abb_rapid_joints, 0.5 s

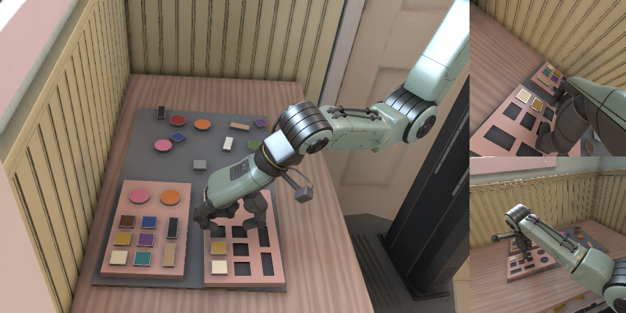R joints -25 16 96 -18 -85 32, 620 200 56, -9 1 -100, 98 -17 -9, 26, tips 22 27 129, 21 92 135, 8 52 89, -13 48 79. Torso joints 631. Camera 782 713 706, -21 -73 -65, -97 20 9
MoveAbsJ [-24.5,16.1,95.7,-17.6,-85.0,31.8], vmax, fine, tool0;
g_MoveTo 26.4;
Set_thumb [21.8,27.0,129.0];
Set_index [20.9,92.5,134.6];
Set_middle [7.9,52.4,89.3];
Set_ring [-13.1,48.5,79.4];
Set_torso [631.0];

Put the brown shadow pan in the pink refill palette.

MoveAbsJ [-15.1,9.9,103.7,-19.4,-84.8,31.4], vmax, fine, tool0;
g_MoveTo 23.6;
Set_index [21.9,86.5,130.6];
Set_middle [7.9,52.4,89.0];
Set_ring [-13.1,48.5,79.1];
